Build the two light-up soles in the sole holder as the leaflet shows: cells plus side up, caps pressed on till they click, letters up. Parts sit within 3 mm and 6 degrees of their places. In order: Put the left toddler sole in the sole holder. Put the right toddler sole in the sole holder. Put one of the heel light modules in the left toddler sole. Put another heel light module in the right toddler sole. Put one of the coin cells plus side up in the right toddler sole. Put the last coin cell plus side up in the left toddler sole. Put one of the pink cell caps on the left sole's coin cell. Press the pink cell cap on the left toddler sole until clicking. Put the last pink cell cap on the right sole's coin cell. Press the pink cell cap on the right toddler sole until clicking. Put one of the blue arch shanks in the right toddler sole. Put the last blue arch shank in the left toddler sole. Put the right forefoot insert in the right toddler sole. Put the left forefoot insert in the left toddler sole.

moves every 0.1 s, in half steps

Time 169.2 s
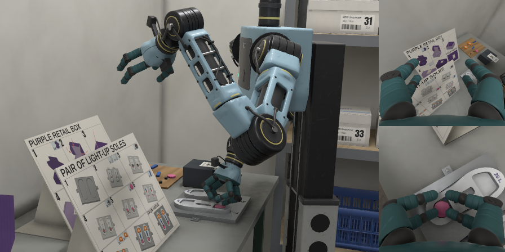C511 R523637640461586466433500574010t519486609i519513609m481514608r481486609e585575723 L470533589452557567581500558085t519551631i519449631m481449631r481551631e538561533

R500514500i500501501m500500501
R500514500
R498516501
R498516501
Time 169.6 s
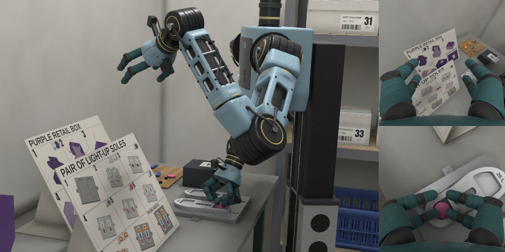C511 R523638640461585465433500574012t519486609i519514609m481514607r481486607e585576722 L470532589452557567581500558085t519551631i519449631m481449631r481551631e538561533

Rr500499502
Rm500500503
Rr500499504
Rm500501504
hold
Rr500499505
Rm500501505
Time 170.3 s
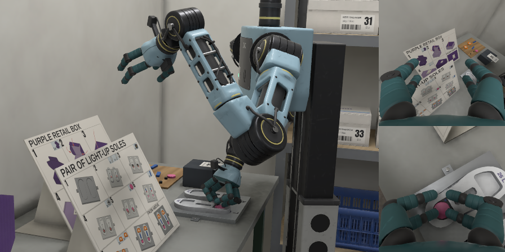C511 R523638640462586466433500574012t519486609i519514609m481514608r481487608e584576722 L470532589452557567581500558085t519551631i519449631m481449631r481551631e538561533

R498510501
R498498501m500501505r500498505
R493484503
R476470514500504500500m500502504
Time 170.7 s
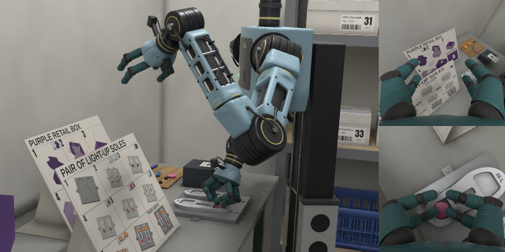C511 R523637640462586466433500574012t519486609i519514609m481514612r481486612e585576722 L470533589452557567581500558085t519551631i519449631m481449631r481551631e538561533

R454458529500510500500t500495500i500505500m500507502r500493502e485504511
R434462553503516496500t500491500i500509500m500509498r500491498
R423470576504520494500m500508497r500492497
R423478594505522491500
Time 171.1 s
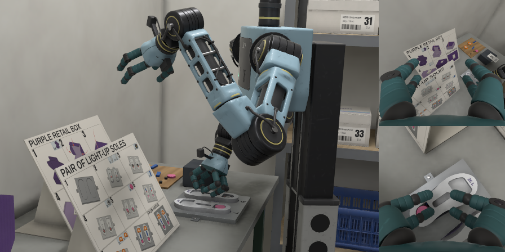C511 R512631649461587470440500580027t518478610i519521610m481522611r481478611e582577724 L470533589452557567581500558085t519551631i519449631m481449631r481551631e538561533

R428478605505524491500m500502498r500498498
R433476607505524491500e475494541
R435476610505524491500e473494541
R434480609506526493500e471496538
